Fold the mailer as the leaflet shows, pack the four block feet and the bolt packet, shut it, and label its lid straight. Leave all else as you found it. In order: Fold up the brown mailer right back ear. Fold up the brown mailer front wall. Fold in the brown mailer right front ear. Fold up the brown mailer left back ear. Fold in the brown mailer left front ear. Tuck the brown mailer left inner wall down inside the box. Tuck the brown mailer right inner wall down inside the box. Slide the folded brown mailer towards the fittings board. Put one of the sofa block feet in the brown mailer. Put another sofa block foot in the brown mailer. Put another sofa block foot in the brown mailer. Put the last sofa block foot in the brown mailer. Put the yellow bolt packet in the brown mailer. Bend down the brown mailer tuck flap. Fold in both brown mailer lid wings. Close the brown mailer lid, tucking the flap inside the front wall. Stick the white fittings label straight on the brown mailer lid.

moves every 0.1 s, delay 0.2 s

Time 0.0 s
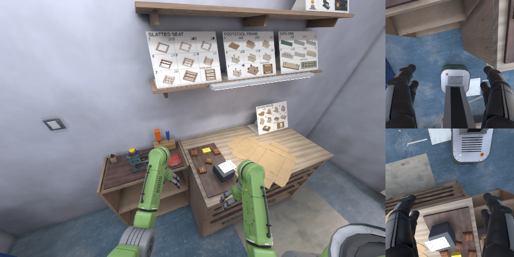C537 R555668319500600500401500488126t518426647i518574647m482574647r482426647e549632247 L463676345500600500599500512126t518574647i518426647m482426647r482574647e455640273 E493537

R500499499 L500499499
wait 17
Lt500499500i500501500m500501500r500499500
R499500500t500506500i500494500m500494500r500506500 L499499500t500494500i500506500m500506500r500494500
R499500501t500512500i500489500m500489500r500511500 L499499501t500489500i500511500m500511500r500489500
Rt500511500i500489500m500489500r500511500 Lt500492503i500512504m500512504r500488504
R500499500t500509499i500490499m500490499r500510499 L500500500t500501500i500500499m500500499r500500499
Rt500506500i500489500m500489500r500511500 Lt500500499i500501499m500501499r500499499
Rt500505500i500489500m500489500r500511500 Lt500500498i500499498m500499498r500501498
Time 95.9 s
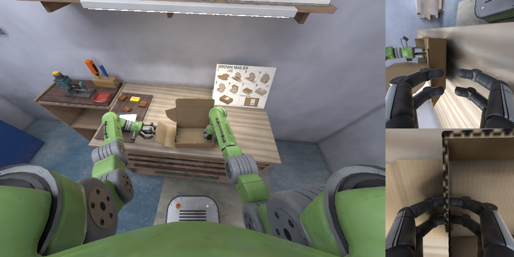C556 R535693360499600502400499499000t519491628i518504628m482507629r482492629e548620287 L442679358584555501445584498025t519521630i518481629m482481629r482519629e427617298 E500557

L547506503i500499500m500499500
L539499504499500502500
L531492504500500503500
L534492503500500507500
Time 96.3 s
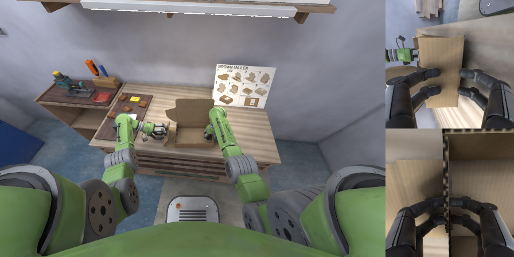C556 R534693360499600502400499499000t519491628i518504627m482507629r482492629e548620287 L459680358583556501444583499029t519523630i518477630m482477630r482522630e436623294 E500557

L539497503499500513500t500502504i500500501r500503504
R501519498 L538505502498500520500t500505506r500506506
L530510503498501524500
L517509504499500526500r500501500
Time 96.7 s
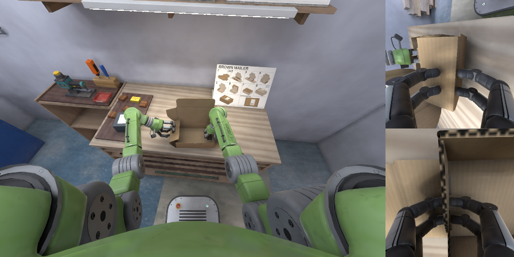C556 R535693361499600502400499499000t519491628i518504628m482506629r482491629e549620288 L471675359573569501431573498029t519522630i518476630m482477630r482521630e445624288 E500557

L509513503500500527500m500501501
L505518503499500528500t500499499r500499499
L504521503499500528500i500501500
L503527503500500528500
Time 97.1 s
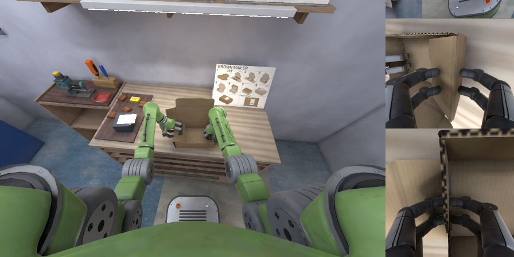C556 R534693360499600502400499499000t519491628i518504628m482506629r482491629e548620288 L477679359540592500408540498032t519524632i518476631m482476630r482524631e454624286 E500557

L501536501499500526500m500504501
L498536500497500517500i500506503m500506502
R501521498 L496534499497500508500t500497500
R501522498 Lt500495499i500505507m500506506r500495499
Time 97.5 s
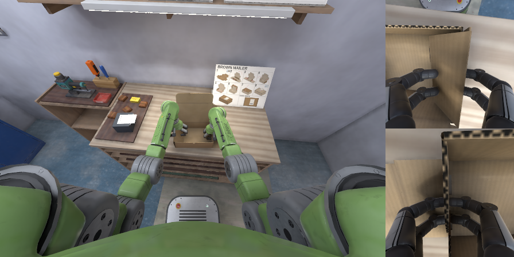C556 R533693362499600503400499499000t519491628i518505628m482507629r482492629e547620290 L477683361505600502400505499037t519526631i518474625m482474626r482527631e460624289 E500557

Lt500494499i500506509m500506508r500493499
L494531499496499503500t500493499i500506510
L495521500496500501500t500492499m500506509r500492499
R500506507499500500500 L500506507499500500500t500491498i500506510m500506509r500491498
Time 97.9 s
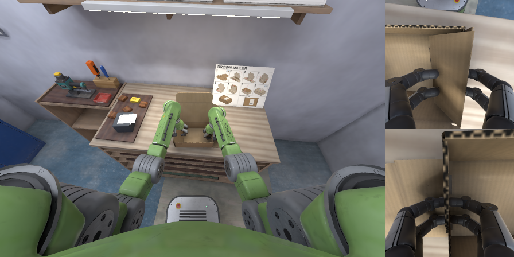C556 R533693363499600503400499499000t519491628i518505628m482507629r482492629e546620292 L477682362504600503400504499036t519527631i518475625m482475626r482527631e462624291 E500557

L501508507500500502500t500491497i500506509r500490497
Lt500490495m500506505r500490496
Li500507503m500506502r500489495
Lt500489494r500488495
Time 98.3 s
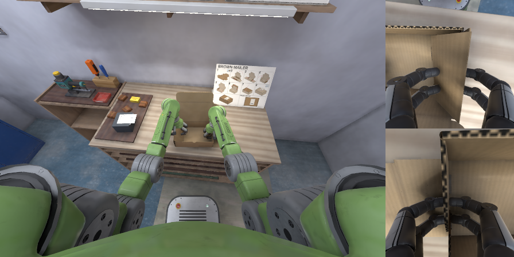C556 R534692362499600503400499499000t519491629i518504629m482506630r482492630e547619289 L478680361507600502400507499036t519527633i518475633m482475634r482527633e462623288 E500557

Lt500488493i500507501m500507500r500488494
L500513500499500502500t500487492i500508500m500507499r500487493
R501508502 L499512500498500499500
R501509502 L498510500498501497500t499487492i500508499m500507498r500486493
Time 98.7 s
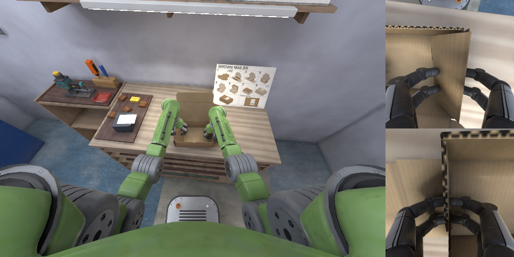C556 R534693361499600503400499499000t519491629i518505629m482506630r482492630e548619288 L478680361507600502400507499036t519527633i518475634m482475634r482527633e462623288 E500557

R501510501 L497509500498501496500t499487491i500509498m500508497r500487493
L498508499498501498500t500487491i500510496m500509496r500487493
Li500512495m500511495
R501510501 L500507500499501502500t500489493i500513494
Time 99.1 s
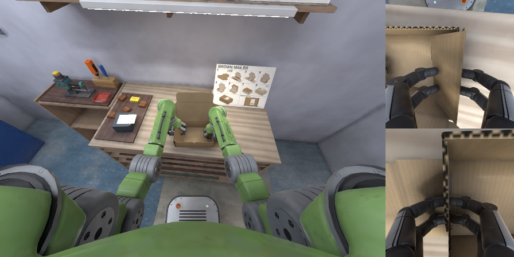C556 R534693361499600503400499499000t519491629i518505629m482506630r482492630e548620288 L477681361516599501401516499035t518523630i518472635m482473634r482523630e460623287 E500557

Li500515494m500513494
Lt500490495i500516493m500514494
R501511501 Li500516493m500515494
R501514501 Li500517492m500515493r500490495
R501515501 Li500517492
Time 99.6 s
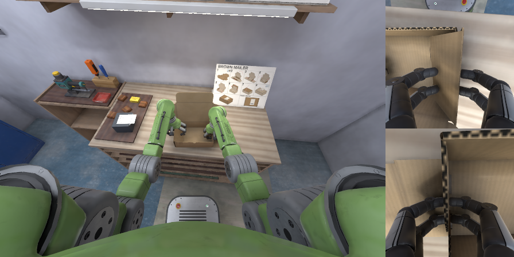C556 R534693361499600503400499499000t519491629i518505629m482507630r482492630e547620288 L477681360516599500401516500035t518523629i518472633m482473632r482522630e459623287 E500557

Lm500515494r500490496
Lt500490496i500517493
Li500517493m500514495
Li500517493m500514495
R501516500 L500506502
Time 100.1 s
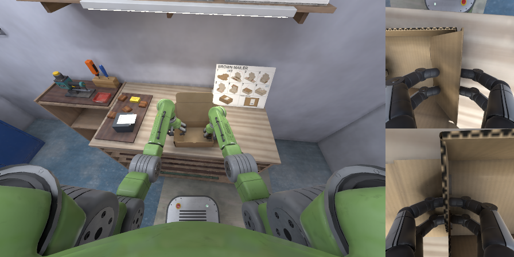C556 R534693362499600504400499499000t519491628i518504628m482507630r482492630e547620289 L477681361515599500401515500031t519523630i518475630m482476630r482523630e460623288 E500557

R501517500 L500505502499499500500i500516494m500514496
L500505502
L499504502500499500500i500515495
L499503502i500514496
R501517500 L500504502499500500500m500511497
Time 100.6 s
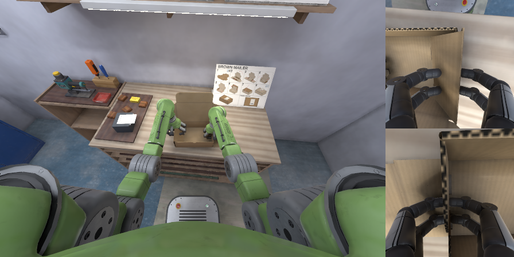C556 R534693362499600504400499499000t519491628i518504628m482507629r482492629e547620289 L477680361516599500401516499028t519523631i518479629m482478630r482523631e459622289 E500557

Li500512497
Li500510497
Lt500491494i500510498m500508498
L500505503500500498500t500493495i500507499m500505499r500492496
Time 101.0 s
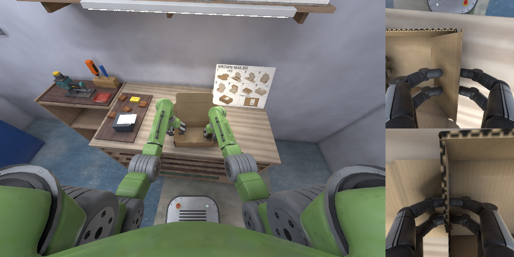C556 R534693362499600504400499499000t519491628i518504628m482507629r482492629e547620289 L477680361518598500402518499026t519522631i518481629m482480629r482523631e459622288 E500557

L500503503500499493500i500506500m500504499r500493496
L501501503500499489500t500494495i500505500m500503499
L502500503500500487500t500495495i500504499r500494496
L502500503500500484500i500503499m500502499r500495497
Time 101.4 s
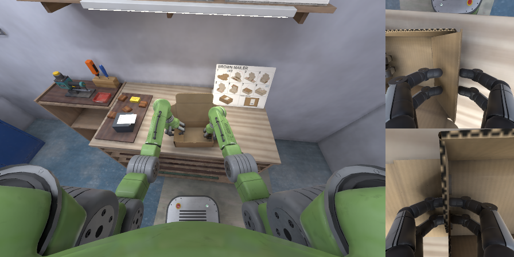C556 R534693362499600504400499499000t519491628i518504628m482507629r482492629e547620289 L476679360525597500403525499026t519522630i518480630m482480630r482522630e458623288 E500557

L503499503500500479500t499497497i500503498m500500499r500496498
L503499503500500481500i500501499r500497499
L504501504t500499500i500500499m500497501r500498500
L506503504i500498500m500495502r500499501
